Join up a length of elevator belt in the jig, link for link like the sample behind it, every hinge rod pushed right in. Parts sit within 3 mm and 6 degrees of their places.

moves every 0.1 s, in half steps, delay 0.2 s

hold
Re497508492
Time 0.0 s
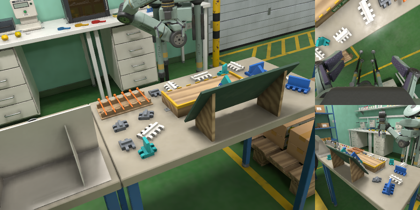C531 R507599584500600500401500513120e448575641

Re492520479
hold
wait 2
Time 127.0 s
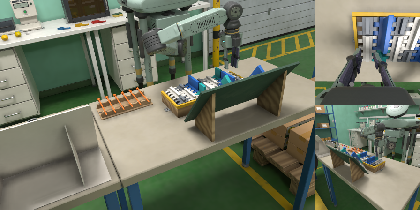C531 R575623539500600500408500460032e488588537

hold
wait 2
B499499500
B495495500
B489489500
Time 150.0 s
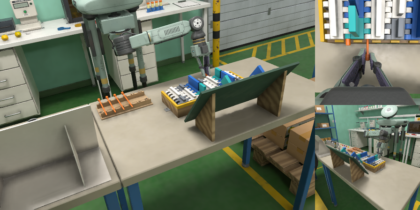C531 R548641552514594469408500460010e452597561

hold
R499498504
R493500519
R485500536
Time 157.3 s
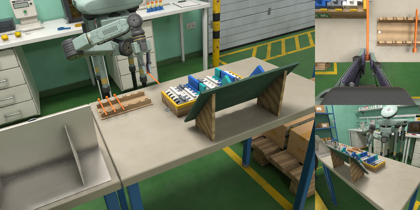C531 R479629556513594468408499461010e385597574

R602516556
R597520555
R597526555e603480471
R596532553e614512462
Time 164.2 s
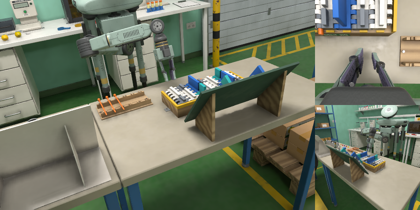C531 R496636542515593468408501460024e398597566

R389494480
R389496480
R389500480
R388502481501500501500
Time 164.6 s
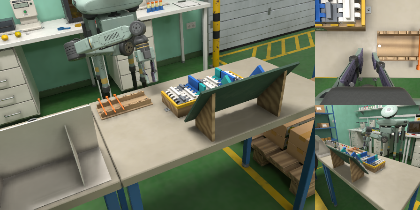C531 R473635538515594468408501460024e379603576

R388504481
R389504480
R392506480
R399508484
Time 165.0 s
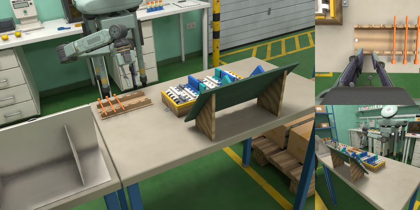C531 R450636534515594468408501460024e364610589

R421516488
R450522491
R477518495
hold
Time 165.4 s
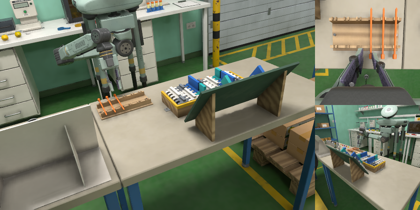C531 R433639531515594468408501460024e356616599

hold
hold
hold
R501514501
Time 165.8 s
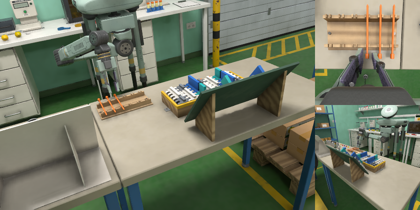C531 R432640531514594468408500460024e356617599

R501526501501502501500
R501532501
R500526500
R499518501
R499510501
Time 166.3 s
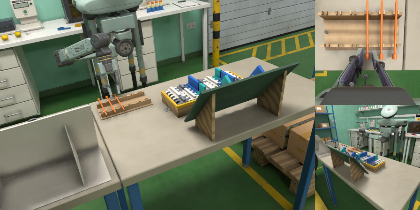C531 R433645531513594469408500461024e356619599

hold
hold
R500500500500500500476
hold
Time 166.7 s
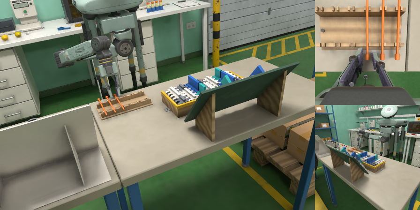C531 R433646531513594469408500461024e355620600

hold
hold
hold
hold
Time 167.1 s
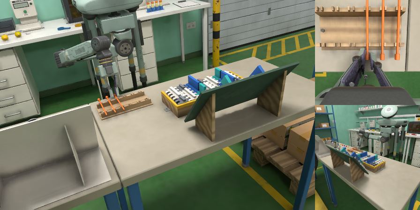C531 R432646531513594469408500461011e355620600

R501496499
R503476500
R509456505
R532452519
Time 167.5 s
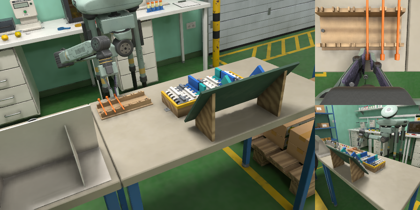C531 R433645531513594469408500461011e356619599

R557460533e525468468
R580468544
R594472552
R597476555
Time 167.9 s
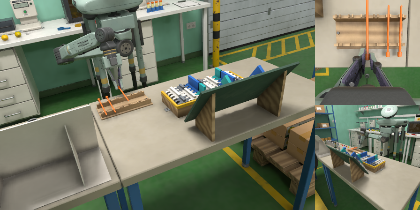C531 R443636537513594469408500461011e360612594

R599478556
R602478556
R599480553
R602488556
